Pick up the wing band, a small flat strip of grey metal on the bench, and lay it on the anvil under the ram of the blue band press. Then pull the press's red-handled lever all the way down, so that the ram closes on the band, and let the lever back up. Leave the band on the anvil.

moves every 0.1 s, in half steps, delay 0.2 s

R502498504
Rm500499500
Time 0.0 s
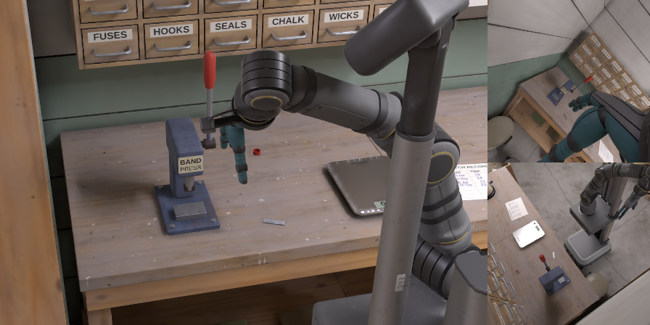C533 R501665511500600500474500596081t513490603i518589604m503590605e572660513

Ri498500500m500484499
Ri496500500m500463488
Ri496500500m501453468
Ri497500500m502465463
hold
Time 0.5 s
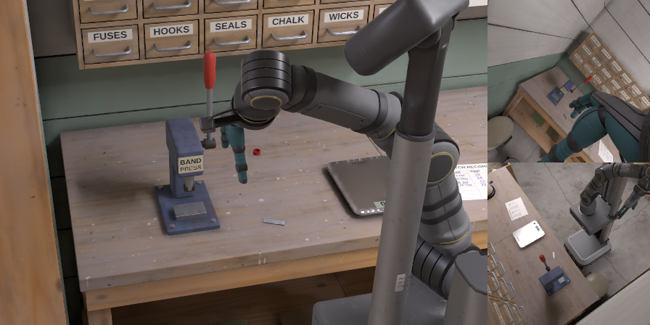C533 R501665511500600500474500596068t513490603i514589604m504552592e571660513

hold
Rm500499494
Rm500500496
R505510514500502502500t500506501i500495501
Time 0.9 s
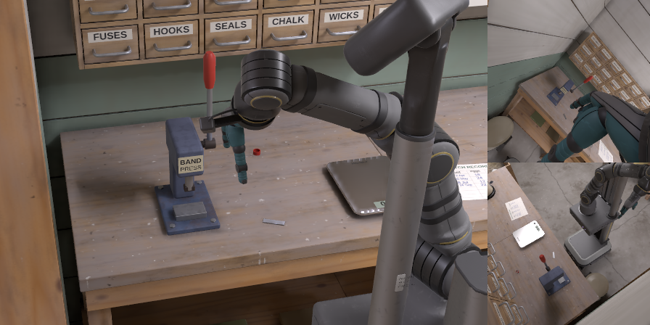C533 R501665511500600500474500596060t513489603i513589604m505536566e571660513

R509528533500504504500t500509500i500490498
R515548557499506508500t500512495i500487493m500500499
R522566578499508510500t500513488i500487486
R523578588499510512500t500511487i500490489
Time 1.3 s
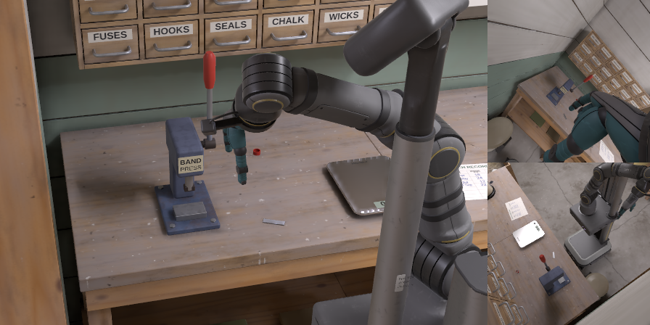C533 R502669516498600500476500597045t513499603i513577602m505536563e577658517

R525584592499512512500t500511491i500490494
R525584594499512512500t501511496i501490499
R525584594499510510500t501510499i501495500
R525584594499510510500t501504500i501495500
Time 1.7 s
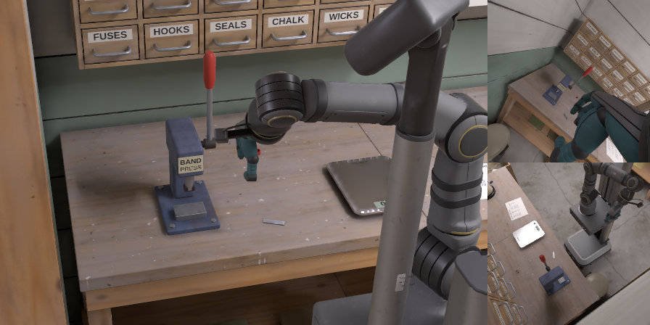C533 R505684531491600500482499598024t513514591i513563592m505536562e591656527

R523584592499510510500i500496500
R523584592499512512500t500499500e544508528
R523584592499512512500t500501500i500498500e538508525
R525584592499512512500t500503500
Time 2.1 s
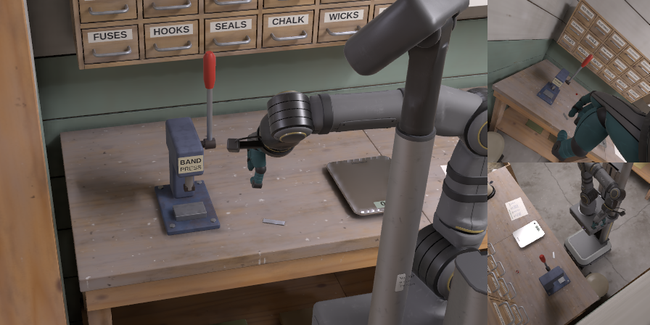C533 R509699547485599500489498599017t514518591i514558592m505536562e600657532

R525582592501510512500t500503499i501496499
R525582592501510512500i500500499
R523584592501512512500t500502499i500498499
R523584592499512510500t500501500i500502500
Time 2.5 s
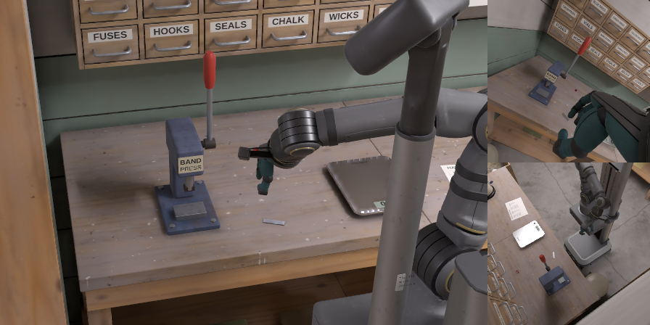C533 R513714564477597501496498600013t514521590i515556591m505536562e605658534

R523584592499512510500i500501501e484496495
R523584592499510512500
R523584592501510512500
R523584592501512512500
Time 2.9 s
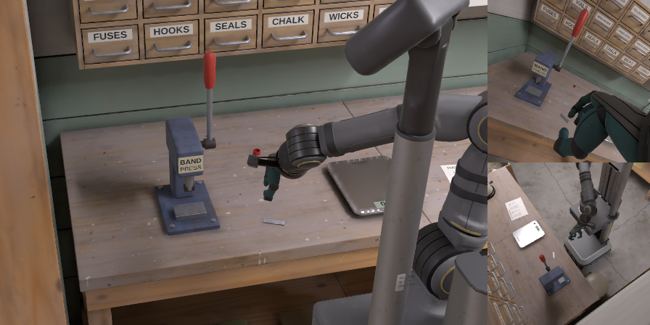C533 R516729580471596502503498600012t514522590i514557592m505536562e603658533

R523584592501512512500
R523586590501512512500
R521586588501510512500
R518574574499508510500
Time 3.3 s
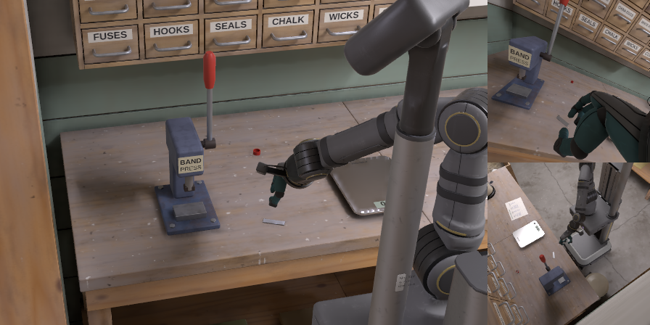C533 R520744596464593505510499599012t514522590i514557592m505536562e589656530

R512554549500506506500
R508534531
R506526521500504502500
R507530519
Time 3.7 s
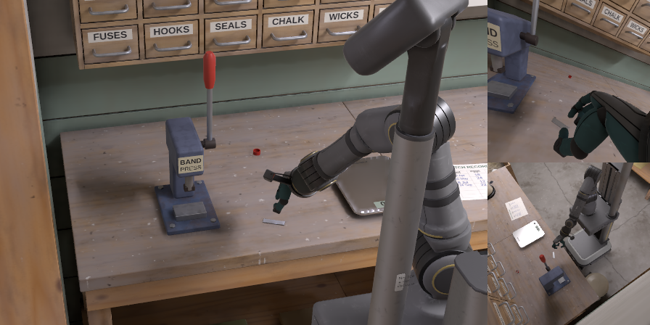C533 R522755606461592506514499599012t514522590i514557592m505536562e571660529

R507530519e508504551
R505528518500502502500e525502564
R504522520e535504569
R506526521500502504500e538510573
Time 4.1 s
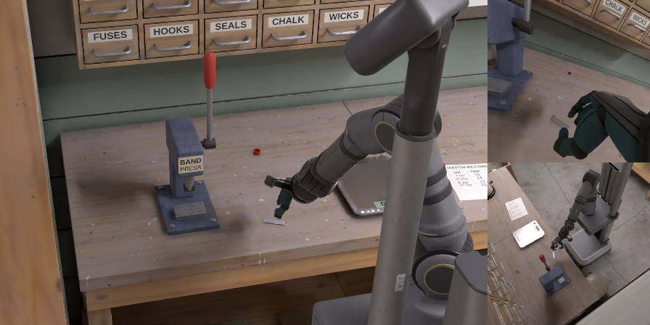C533 R523761609460591507516500599012t514522590i514557592m505536562e570661537

R506530523500502504500e540516577
R504532522500502504500e540522579
R504534522500502504500e536526575
R504536520500502504500e531530569
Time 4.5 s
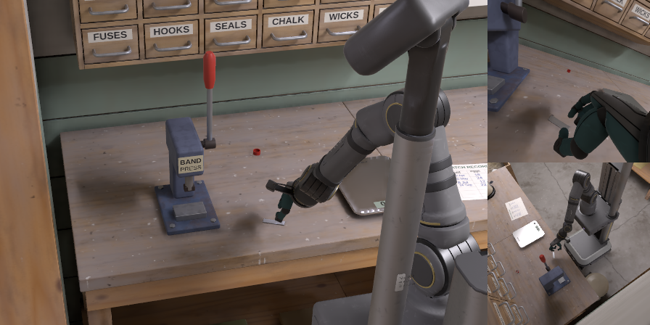C533 R524766613459591507517500599012t514522590i514557592m505536562e577663550

R504536520500502504500e525532562
R503526516500502504500e519524544
hold
hold
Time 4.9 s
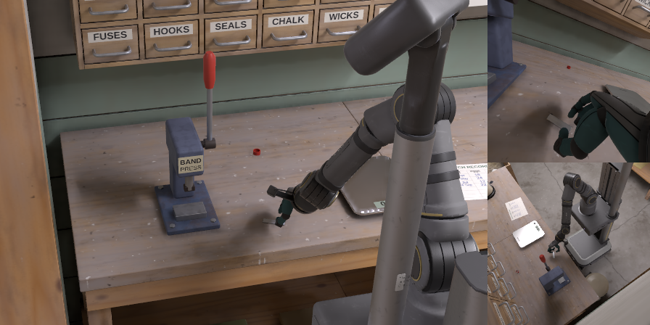C533 R525772616457590508519500598012t514522590i514557592m505536562e581668561

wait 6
R504500502
R502504506
R501508508e507510515
R501510510e510514521
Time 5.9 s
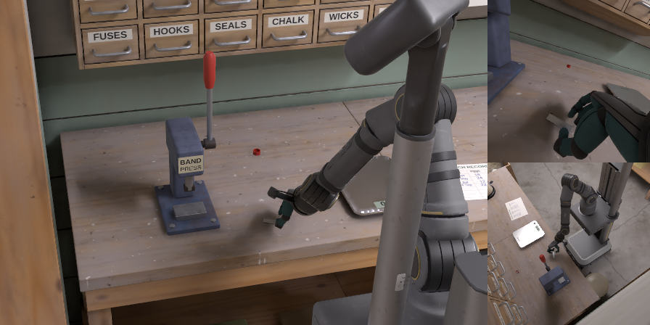C533 R525773617457590508519501598012t514522590i514557592m505536562e582669562

R501508510e512514521
R499508510e511514519
R499508510e509514519
R502510506500502500500e511514517
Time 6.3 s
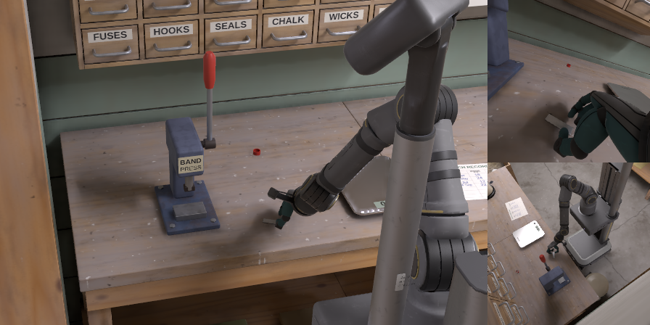C533 R525774618457590508519501598012t514522590i514557592m505536562e584671565

R502510504e511514517
R500510500e511514517
R500510502e511514517
R500510500e511514517
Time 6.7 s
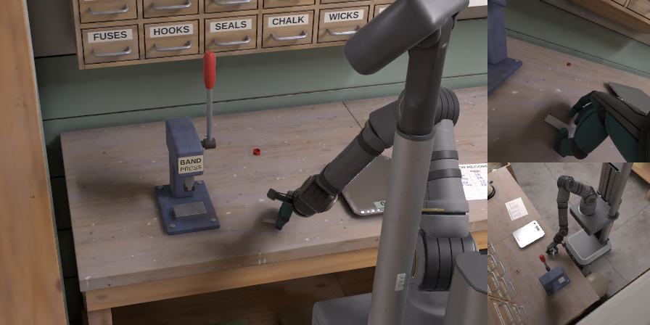C533 R525776619457590508520501598012t514522590i514557592m505536562e586674568

R502512500e513516515
R500498500e498498498
Re493494493
R500498500i499501501
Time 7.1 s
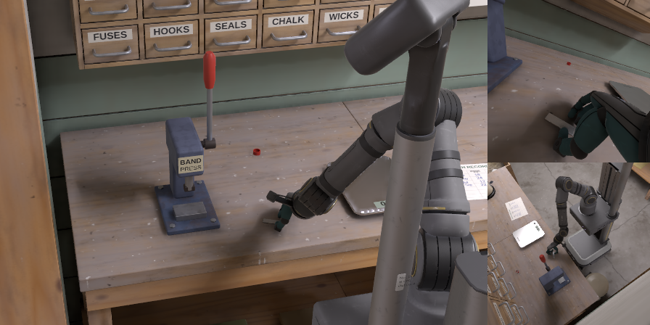C533 R524777619457590508520500598012t515522590i515557591m505536562e587675570

hold
hold
hold
hold
